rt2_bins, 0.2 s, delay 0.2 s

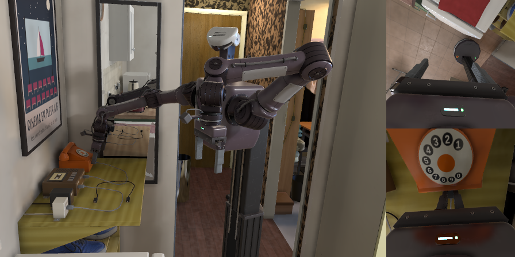R 474 -631 44, 19 -8 -98, -36 -93 0, 14. L 316 358 376, 0 0 -100, 0 -100 0, 110. Base. Camera 796 1175 732, -45 -86 -26, -89 45 5

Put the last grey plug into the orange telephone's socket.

0 125 129 126 130 132 128 177 130 127 128 128 128 128 0 128 128 128
